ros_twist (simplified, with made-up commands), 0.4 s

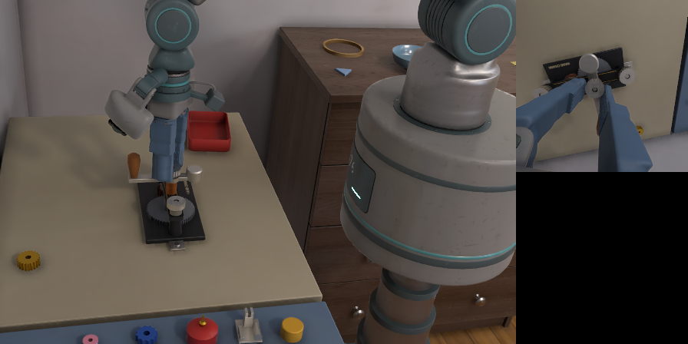R 520 103 95, 2 6 -100, 36 93 7, 27. Base. Camera 523 991 652, -15 -84 -52, -99 11 10

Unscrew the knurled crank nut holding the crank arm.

twist: {linear: {x: -0.029, y: 0.012, z: 0.000}, angular: {x: 0.00, y: 0.00, z: 2.03}}
gripper: {position: 0.019}
cmd_vel: {linear: {x: 0.000, y: 0.000}, angular: {z: 0.000}}
